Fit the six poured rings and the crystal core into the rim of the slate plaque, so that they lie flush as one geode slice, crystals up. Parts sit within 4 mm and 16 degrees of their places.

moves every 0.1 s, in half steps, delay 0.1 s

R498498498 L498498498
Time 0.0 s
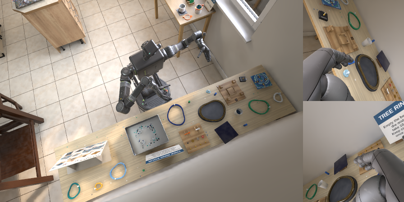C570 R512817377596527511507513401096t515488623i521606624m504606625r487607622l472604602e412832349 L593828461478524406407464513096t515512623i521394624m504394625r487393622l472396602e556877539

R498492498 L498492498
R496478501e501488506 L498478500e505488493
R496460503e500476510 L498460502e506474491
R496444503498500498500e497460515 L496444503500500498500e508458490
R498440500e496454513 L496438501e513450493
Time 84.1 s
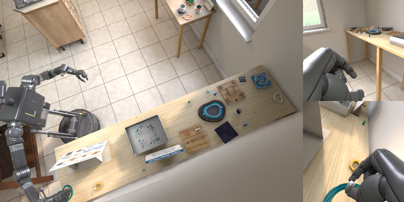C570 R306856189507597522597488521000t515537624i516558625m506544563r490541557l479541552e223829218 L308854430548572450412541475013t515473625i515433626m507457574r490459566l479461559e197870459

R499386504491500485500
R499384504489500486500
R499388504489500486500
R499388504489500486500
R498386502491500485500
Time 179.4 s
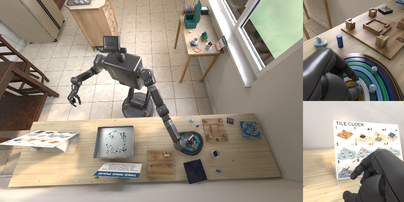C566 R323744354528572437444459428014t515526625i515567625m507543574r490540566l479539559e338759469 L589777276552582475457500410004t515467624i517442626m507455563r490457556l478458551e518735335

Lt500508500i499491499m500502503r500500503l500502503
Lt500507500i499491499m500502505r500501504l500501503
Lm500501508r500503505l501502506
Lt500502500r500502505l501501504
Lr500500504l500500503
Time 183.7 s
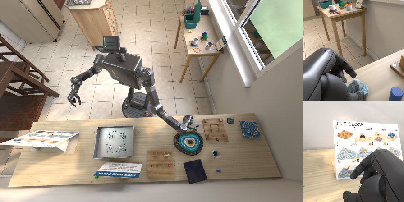C566 R323744355528572437444459428014t515526625i515567625m507543574r490540566l479539559e338759469 L594780325557582510487521403014t515474624i515432625m506457574r490460566l478461559e507758349

Lt500495500i500505500
Lt500496500i501505500
Lt500496500i501505500
Lt499500500i501505500
Lt500496499i500505499
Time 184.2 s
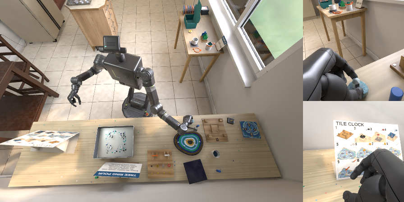C566 R323744355528572437444459428014t515526625i515567625m507543574r490540566l479539559e338759469 L594780325557582510487521403006t515468625i516438626m506457574r490460566l478461559e507758349

Lt501490497i501509497m500500497r500500497l500499498
Lt501488497i501509497l501500497
L499496498t501487497i502510497m500500497r500500497
L499490498t501487496i502511496m500500497r500500497l501499498
L499480498t501486496i502513496m500500497r500500497l501499498
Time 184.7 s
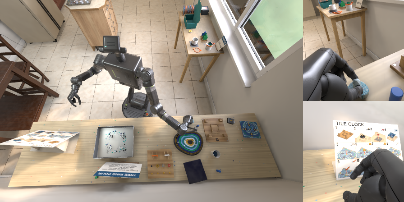C566 R323744355528572437444459428014t515526625i515567625m507543574r490540566l479539559e338759469 L594780325557582510487521403003t516466624i516441625m506457571r490460563l479461557e506758349

L498464501t501485495i502514495m500500497l500500498
L498446501500502500500m500500497r500500497l500500498
L497432499498514501500
L495428499499526503500m500500497r500499497l500499498
L492450498498536504500
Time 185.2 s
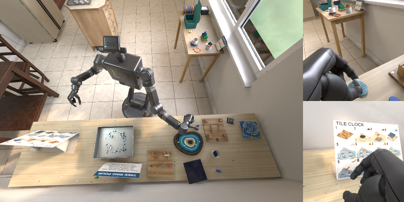C566 R323744355528572437444459428014t515526625i515567625m507543574r490540566l479539559e338759469 L594769325557582506482520404002t515466624i516441625m506456567r490460559l479460554e505758348

L492474498497540502500t503485495m500500497r500499498l500499498
L492492498495542503500
L493494497497542502500
L493494497498542504500m500499499r500499499l500499499
L493496497498542504500
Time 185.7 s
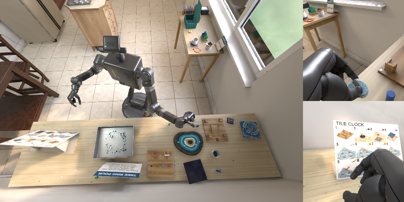C566 R323744355528572437444459428014t515526625i515567625m507543574r490540566l479539559e338759469 L592764324554584488454517413002t515466624i516441625m506456564r490459557l478459552e501764354

L495494499495540503500
L493496497495542503500r499498499
L493494497495542503500
L493496497498542504500
L495494496497542502500e511518538
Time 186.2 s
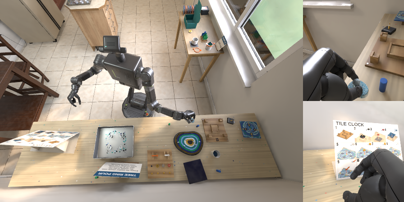C566 R323744355528572437444459428014t515526625i515567625m507543574r490540566l479539559e338759469 L590764322543584468426512433002t515466624i516441625m506455563r490457556l478458551e498769362

L495494496495542503500
L495496496496542505500
L497494495496542505500
L497494490498542504500
L496494486498542504500
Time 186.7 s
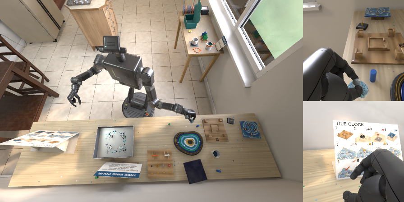C566 R323744355528572437444459428014t515526625i515567625m507543574r490540566l479539559e338760469 L589763321527584453408508462002t515466624i516441625m506455563r490457556l478458551e501772370

L496496474498542504500
L496496463499542505500e540494516
L497496453500542504500
L497494445503542505500
L498496443503544505500
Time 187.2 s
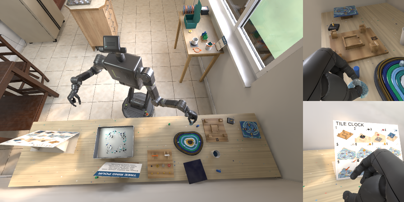C566 R323744355528572437444459428014t515526625i515567625m507543574r490540566l479539559e338759469 L587762314506584446400505495002t515466624i516441625m506455563r490457556l478458551e509772375

L496494444501542506500
L497494445500542504500
L497494445500542504500
L496494444502542503500
L495494442503542505500
